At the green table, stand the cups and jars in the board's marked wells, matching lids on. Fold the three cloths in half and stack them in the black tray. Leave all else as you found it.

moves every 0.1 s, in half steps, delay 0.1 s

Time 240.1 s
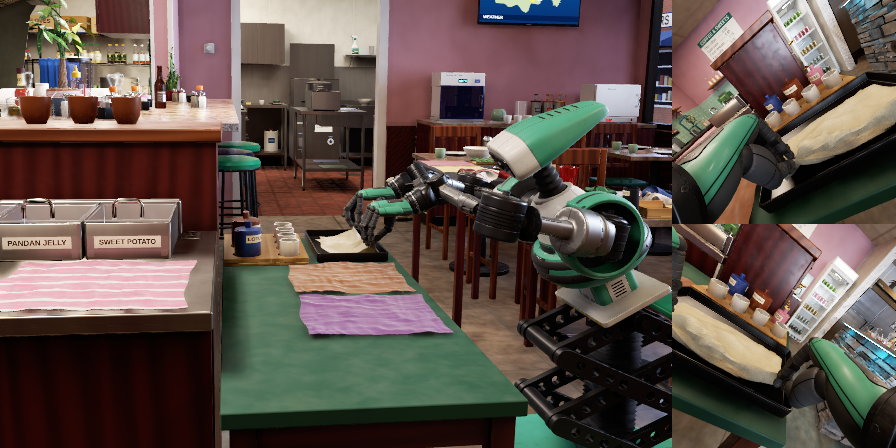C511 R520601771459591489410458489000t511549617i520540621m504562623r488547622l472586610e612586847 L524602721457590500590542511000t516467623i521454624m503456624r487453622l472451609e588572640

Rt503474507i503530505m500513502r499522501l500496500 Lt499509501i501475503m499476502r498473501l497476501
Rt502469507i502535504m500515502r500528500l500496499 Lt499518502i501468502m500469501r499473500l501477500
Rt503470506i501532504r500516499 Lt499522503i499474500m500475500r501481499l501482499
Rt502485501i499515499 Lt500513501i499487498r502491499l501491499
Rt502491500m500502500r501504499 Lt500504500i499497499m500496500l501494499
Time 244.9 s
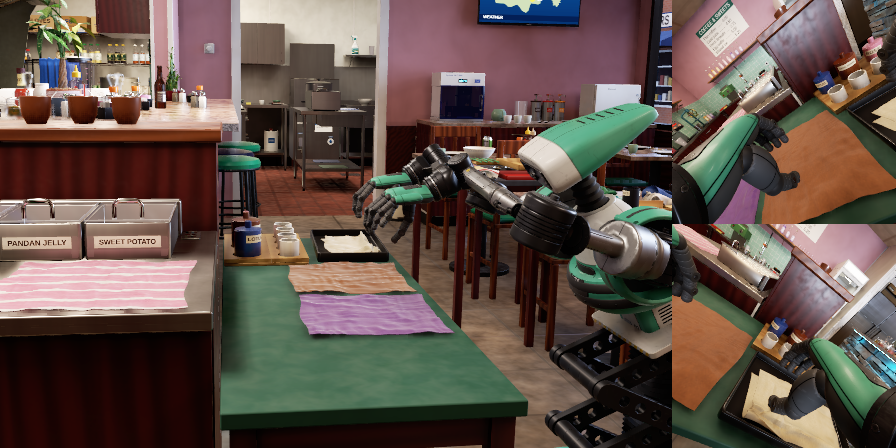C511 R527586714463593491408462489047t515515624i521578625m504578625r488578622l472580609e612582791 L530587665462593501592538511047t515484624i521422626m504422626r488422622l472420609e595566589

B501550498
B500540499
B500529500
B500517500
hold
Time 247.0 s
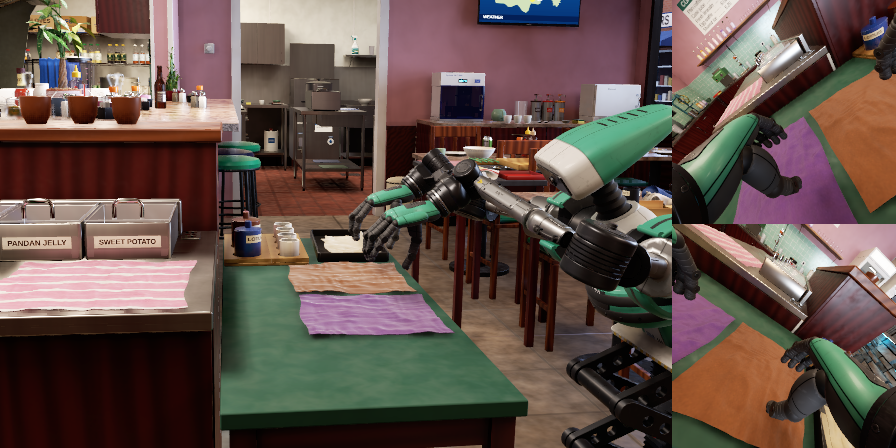C511 R524590666476597492404475489062t515508624i521586625m504586625r488586622l473588609e592579747 L529591617475597503596525511062t515492624i521414626m504415625r488414622l472412609e607571546

R484508416503498488500e457484427 L488508417500498490500
R485510414500498490500e462484424 L488510417501500488500
R484510416500500490500 L488510417501500488500
R484510416500500490500 L488508417500500490500
R484512418500500490500 L488512417500498490500
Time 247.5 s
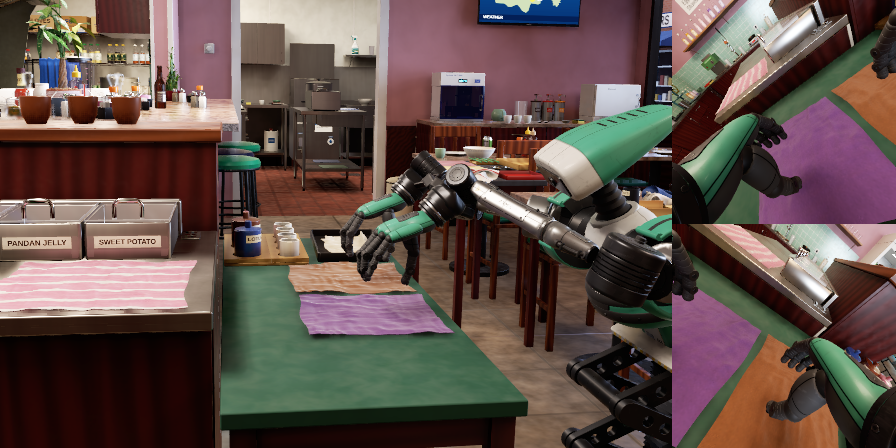C511 R520593644486599493402485488063t515508624i521586625m504586625r488586622l473588609e581576728 L526594595484599503598515512062t515492624i521414626m504415625r488414622l472412609e615574537

R486520427500500490500 L488520425502498490500
R490528436500500490500 L490530436503500488500
R491532442500500490500 L491536442501500488500e513508489
R492532445502500492500e495502443 L492534445500500490500
R494526462501500494500e498498463 L494528462
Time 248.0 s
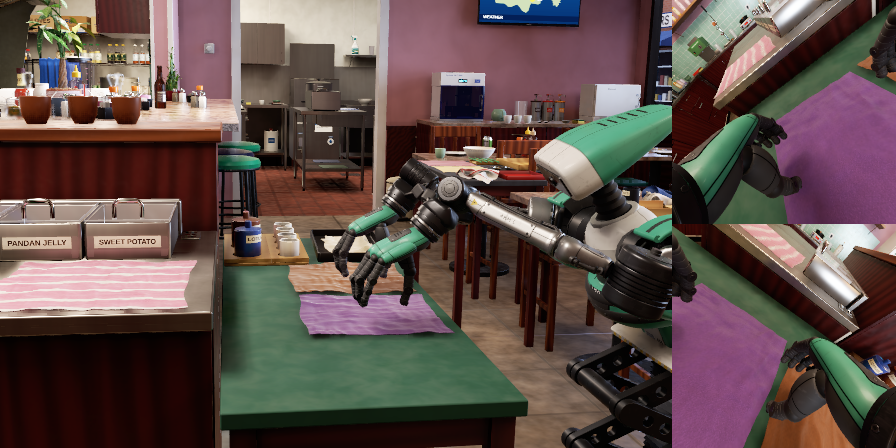C511 R517599627496600494401495488063t515508624i521586625m504586625r488586622l473588609e577576709 L523600577494600505599505512062t515492624i521414626m504415625r488414622l472412609e619578533

R500516482e501502488 L500520484500500498500
R500518498 L503518495
R500516498 L500514498
R500510498 L500510498
hold
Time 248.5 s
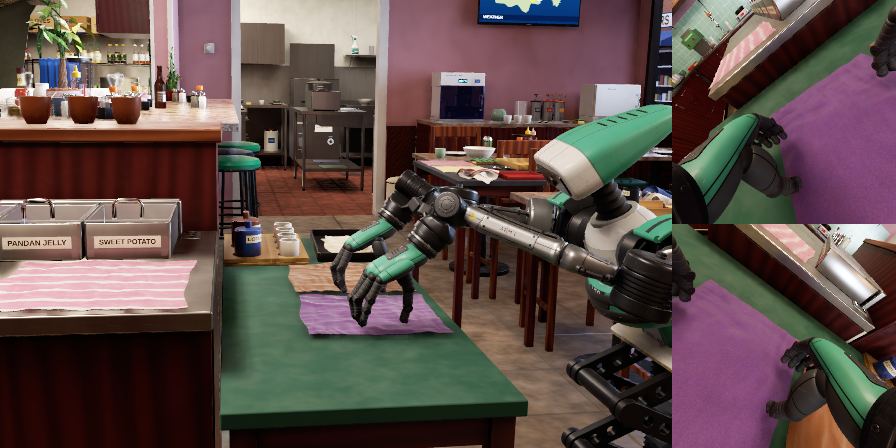C511 R517604621498600495401498488063t515508624i521586625m504586625r488586622l473588609e576578704 L523606572497600505599502512062t515492624i521414626m504415625r488414622l472412609e621579531

hold
hold
hold
R498506508t500503500i500496500m500497500r500497500l500498500 L497506505t500496500i500502500m500503500r500503500l500503500
R495512513t500505500i500494500m500495500r500495500l500496500 L493512511t500494500i500504500m500505500r500505500l500505500
R495516511t500505500m500495500 L493516511t500494500i500504500m500505500
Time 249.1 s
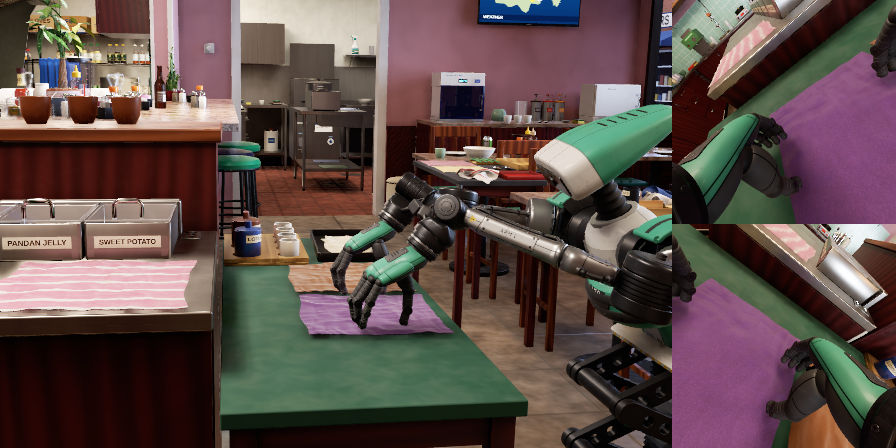C511 R517605621498600495401498488062t515508624i521585625m504585625r488585622l473587610e576578704 L523607572497600505599503513061t515491624i521415626m504415626r488415622l472413609e621580531

R499514504t500505500i500495500m500495500r500495500l500497500 L497514503t500495500i500504500m500505500r500505500l500504500
R502508500t500504500i500495500m500495500r500495500l500497500 Lt500496500i500505500m500505500r500505500l500504500
Rt500504500m500495500r500495500l500497500 Lt500496500i500505500m500505500r500505500l500504500
R500504500t500504500i500495500m500495500r500495500l500497500 Li500505500m500505500r500505500l500504500
Rt500504500m500495500r500495500l500497500 Lt499496500i500505500m500505500r500505500l500504500
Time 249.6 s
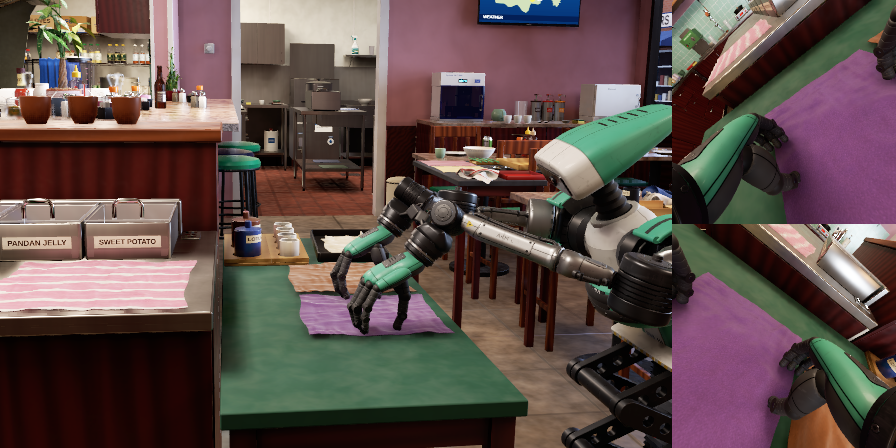C511 R516607623498600494401497488048t515515624i521576625m504580626r488577622l473581610e576579706 L522609573497600505599502512047t516485625i521422626m504424626r488423622l472420609e620580532

Rt500504500i500496501m500495500r500495500l500497500 Li500505500m500506500r500505500l500504500
Rt500505500i500496501m500499500r500495500l500497500 Lt499495500i500506500m500506500r500505500l500504500
Ri500496500r500495500l500497500 Lt499494500i500506500m500506500r500505500l500505500
Rt500504500i500493500r500495500l500497500 Li500506500m500506500r500505500l500505500
Rt500505500i500493500r500495500l500497500 L498504500t499493500i500506500m500506500r500505500l501505500
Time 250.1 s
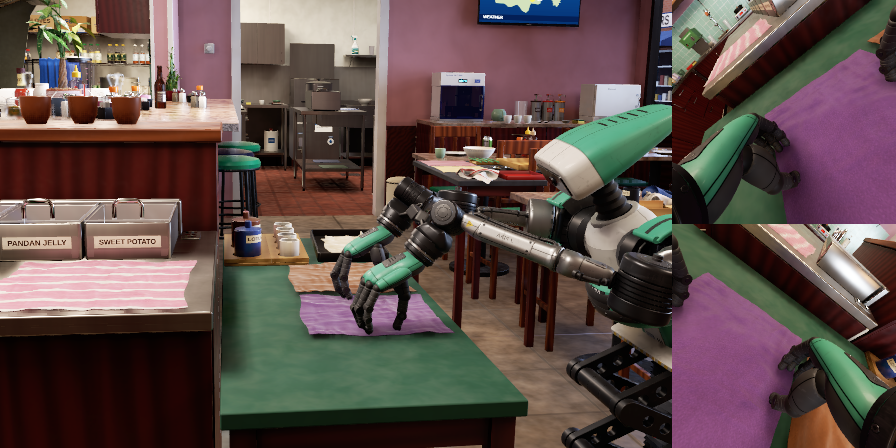C511 R516607623498600494401497488040t515520625i521570626m504579626r488570622l473577610e576580706 L522609573497600505599502513038t516484625i521430626m504432626r488430622l472427609e620580532

Rm500499500r500495500l500497500 Lt499492500i500506500m500506500r500505500l501505500
Rt500505500i500493500r500495500l500496500 Lt499497500i500506500m500506500r500505500l500505500
Rt500505500i500493500m500499500r500495500l500496500 Lt500497499i500506500m500506500r500505500l500505500
Rt500505500i500493500r500495500l500496500 Li500506500m500506500r500505500l500505500
Rt500506500i500493500r500495500l500495500 Li500506500m500506500r500505500l500506500
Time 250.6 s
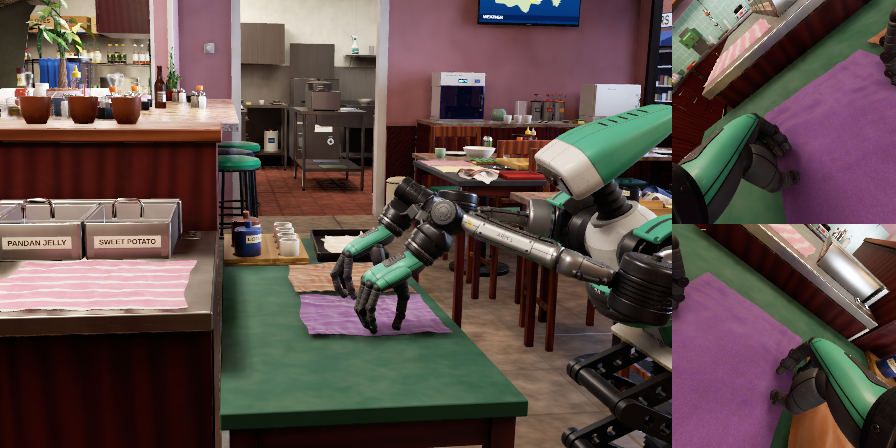C511 R516607623498600494401497488031t515524625i521560626m504580625r488562622l472571610e576580706 L522609573497600505599502513028t515483625i521439626m504441626r488438622l472434609e620580532

Rt500507500i500493500m500499500r500495500l500495500 Li500506500m500506500r500505500l500506500
Rt500508499i500493499r500495500l500494500 Li500507500m500507500r500505500l500506500
R498504500500500500500t500503499i500492498r500495500l500494500 Li500507499m500502499r500505500l500506500
Rt500512497i499494498m500497500r500503500 Li500507498r500506500l500506500
Rt502524492i498489496m500493499 Lt500489499i500505498m501505498r500508500l500508500
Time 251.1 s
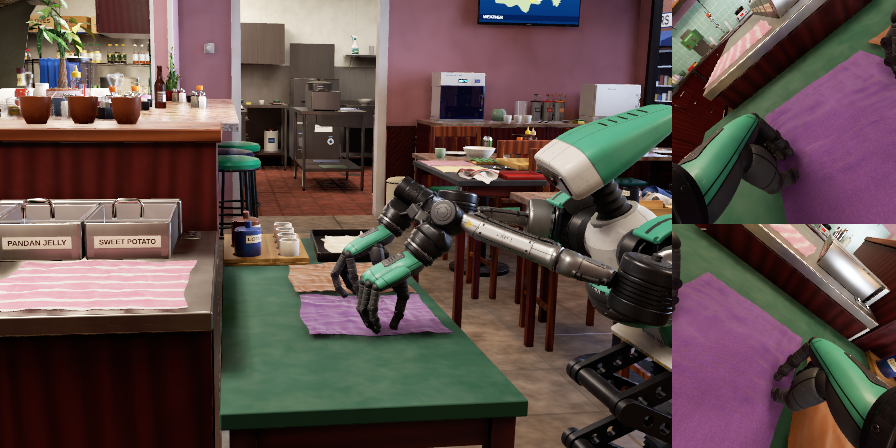C511 R516607623498600494401497488021t515529625i521550625m504580625r488555622l472564610e576580706 L522609573496600505599503512017t515480624i521448626m504447627r488445622l472443610e620580532

R500504500t504535485i498485492m500490498 Lt502475494i499510496m501509497
Rt504531484i498484491m500489497r500501500l500499500 Lt503463488i498515493m501512495
Rt505527486i499481490m500491498r500499500l500498500 Lt503467486i498516492m501512495
Rt501491504i500499500m500501502r500497500l500497500 Li498517491m501509496
Rt503490506i500500501m500499502r500495500l500494500 Lt500506504i500499501m499497503
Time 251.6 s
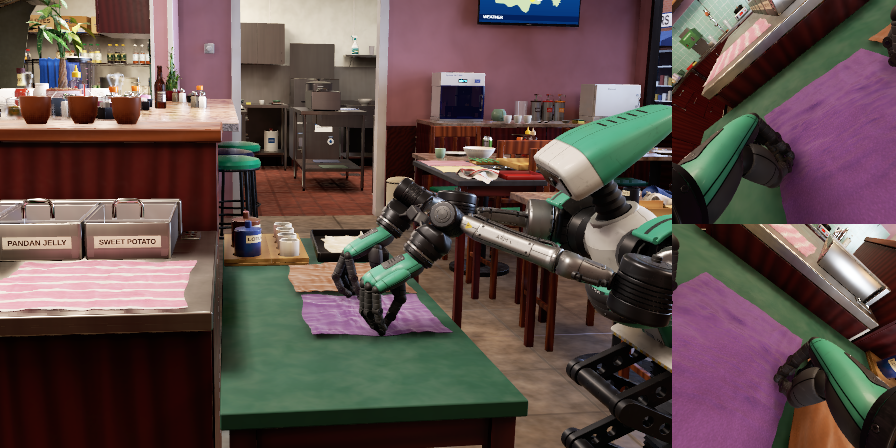C511 R516608623498600494401497488000t512549618i521547624m504569623r488558622l472560610e576580706 L522610573497600505599502513000t515461621i521454624m505456623r488453622l472451610e620581532

Rt504490507m500499502r500494500l500494500 Lt500502503m499497502
Rt505496503m500497501r500494500l500494500 Lt500500503
Rt505499502m500496500r500494500l501494499 L500500500t500495501
R500500500t504501502m500496500r500494500l501495499
Rt504500502m500495500 Lt500494500
